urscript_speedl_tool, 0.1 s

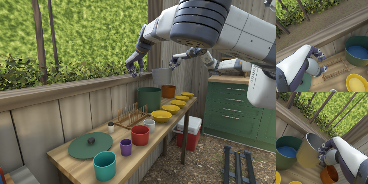R 252 57 976, -35 91 23, -75 -42 52, 0, tips 16 40 124, 27 51 125, 7 55 126, -10 43 56, -22 41 51. L -4 77 721, 14 97 21, 83 0 -56, 20, tips 15 -29 124, 24 -64 125, 6 -64 125, -10 -40 66, -21 -39 60. Base. Camera 362, 0 24 97, 100 0 0

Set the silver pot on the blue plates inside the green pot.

speedl(in_tool([0.208, 0.025, 0.042, 0.00, 0.00, 0.00]), a=5) # right
rq_move(255) # right
set_thumb([0.000, 0.000, 0.000]) # right
set_index([0.000, 0.000, 0.000]) # right
set_middle([0.000, 0.000, 0.000]) # right
set_ring([0.000, 0.000, 0.000]) # right
set_little([0.000, 0.000, 0.000]) # right
speedl(in_tool([0.000, 0.000, 0.000, 0.00, 0.00, 0.00]), a=5) # left
rq_move(202) # left
set_thumb([0.000, 0.000, 0.000]) # left
set_index([0.000, 0.000, 0.000]) # left
set_middle([0.000, 0.000, 0.000]) # left
set_ring([0.000, 0.000, 0.000]) # left
set_little([0.000, 0.000, 0.000]) # left
set_base([0.000, 0.000, 0.00])
